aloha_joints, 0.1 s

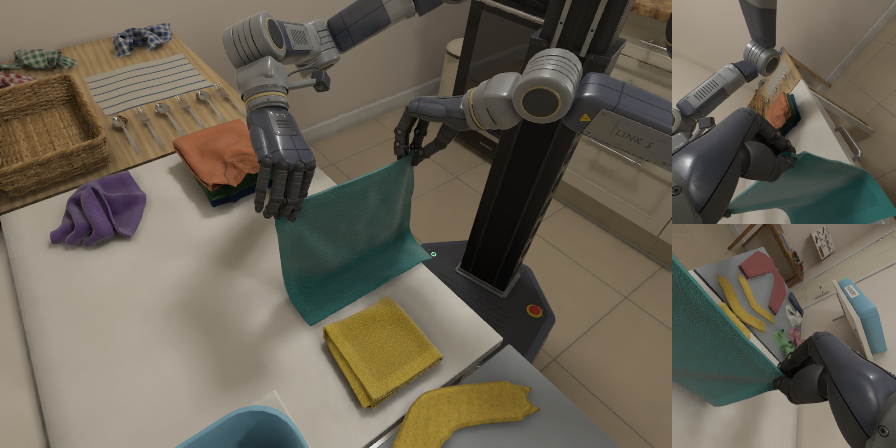R joints 41 64 -58 79 82 -67 -57, 609 -142 988, 38 10 -92, 25 95 20, 0, tips 17 42 124, 22 54 127, 4 45 125, -13 47 121, -28 49 110. L joints 31 75 -84 110 87 -50 -35, 375 -78 984, 25 -28 -93, 25 94 -21, 0, tips 14 -39 125, 22 -51 126, 3 -48 126, -13 -47 122, -27 -49 110. Torso joints 558. Base. Camera 905 205 1415, -53 -46 -71, -65 76 0
[0.537, 1.301, -1.461, 1.920, 1.524, -0.867, -0.613, 0.00, 0.014, -0.039, 0.125, 0.022, -0.051, 0.126, 0.003, -0.048, 0.126, -0.013, -0.047, 0.122, -0.027, -0.049, 0.110, 0.714, 1.112, -1.007, 1.379, 1.431, -1.178, -0.992, 0.00, 0.017, 0.042, 0.124, 0.022, 0.054, 0.127, 0.004, 0.045, 0.125, -0.013, 0.047, 0.121, -0.028, 0.049, 0.110, 0.558, 0.000, 0.000, 0.000]

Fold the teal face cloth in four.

[0.466, 1.289, -1.506, 1.904, 1.417, -0.835, -0.527, 0.00, 0.022, -0.084, 0.096, 0.018, -0.023, 0.111, 0.006, -0.034, 0.117, -0.013, -0.047, 0.122, -0.027, -0.049, 0.110, 0.764, 1.060, -1.005, 1.380, 1.443, -1.184, -1.061, 0.00, 0.021, 0.083, 0.097, 0.018, 0.022, 0.111, 0.005, 0.034, 0.117, -0.013, 0.047, 0.121, -0.027, 0.050, 0.110, 0.558, 0.000, 0.000, 0.000]
